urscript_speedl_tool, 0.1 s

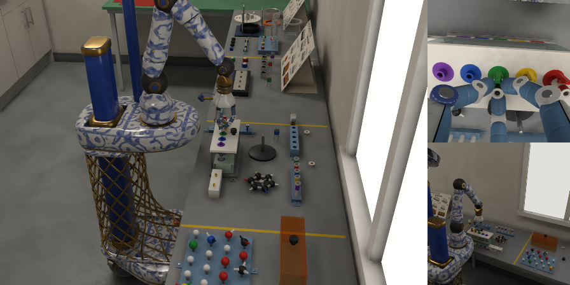R 23 994 1641, -4 100 -2, 55 4 84, 9, tips 0 -13 146, 10 5 146, -11 6 146. Base. Camera 1173, -1 55 83, 100 1 0

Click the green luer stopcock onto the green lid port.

speedl(in_tool([0.000, 0.001, 0.016, 0.00, 0.00, 0.00]), a=5)
rq_move(255)
set_thumb([0.000, 0.000, 0.000])
set_index([0.000, 0.000, 0.000])
set_middle([0.000, 0.000, 0.000])
set_base([0.000, 0.000, 0.00])
